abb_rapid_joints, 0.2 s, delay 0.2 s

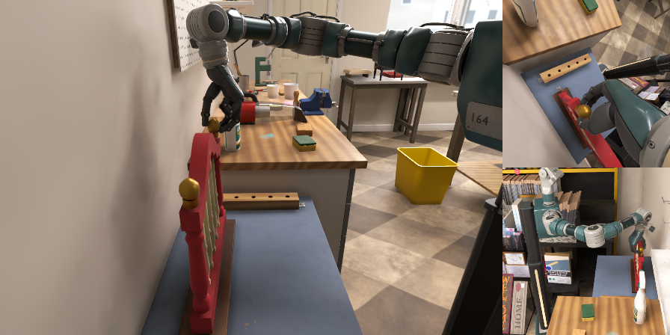R joints 103 55 -98 81 102 -103 -166, 563 -320 1096, 44 15 -88, -87 -17 -47, 26, tips 15 26 125, 24 66 126, 6 67 125, -10 43 55, -22 42 51. Torso joints 744. Base. Camera 653 389 1295, -23 -88 -41, -97 25 -1
MoveAbsJ [103.5,55.3,-97.5,81.3,102.0,-102.9,-166.1], vmax, fine, tool0;
g_MoveTo 25.6;
Set_thumb [15.0,25.6,124.8];
Set_index [23.6,65.5,125.8];
Set_middle [6.0,67.0,125.1];
Set_ring [-10.0,42.7,55.5];
Set_little [-22.0,41.7,50.7];
Set_torso [744.4];
Set_base [0.0,0.0,0.0];

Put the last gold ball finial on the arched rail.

MoveAbsJ [102.6,55.3,-96.7,81.3,103.2,-100.8,-150.3], vmax, fine, tool0;
g_MoveTo 9.9;
Set_thumb [17.0,42.6,120.8];
Set_index [22.6,57.5,123.9];
Set_middle [6.0,61.0,124.1];
Set_ring [-10.5,42.2,55.9];
Set_little [-21.6,41.7,50.6];
Set_base [0.0,0.1,0.0];
